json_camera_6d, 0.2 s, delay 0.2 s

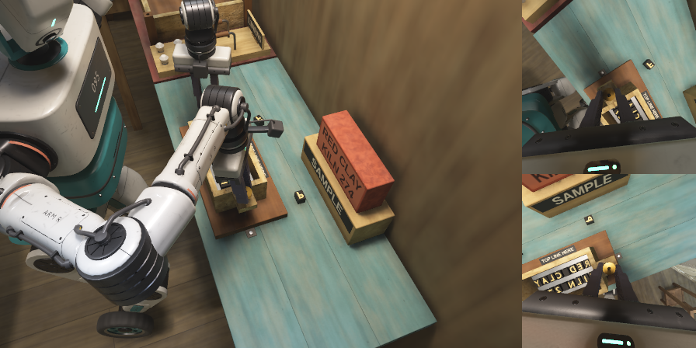R -37 38 851, 10 59 80, -17 80 -57, 28. L -140 -186 1017, -3 57 82, 100 7 -2, 29. Base. Camera 845, 3 -57 -82
{"right": {"position": [-0.037, 0.038, 0.851], "rotation": [0.980, 0.077, -0.185, -0.171, 0.801, -0.574], "gripper": 0.028}, "left": {"position": [-0.140, -0.186, 1.017], "rotation": [0.067, -0.816, 0.574, 0.997, 0.072, -0.015], "gripper": 0.029}, "base": [0.000, 0.000, 0.000]}

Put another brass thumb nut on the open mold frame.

{"right": {"position": [-0.037, 0.043, 0.858], "rotation": [0.980, 0.076, -0.186, -0.171, 0.802, -0.573], "gripper": 0.000}, "left": {"position": [-0.139, -0.186, 1.017], "rotation": [0.067, -0.816, 0.574, 0.997, 0.071, -0.015], "gripper": 0.000}, "base": [0.000, 0.000, 0.000]}
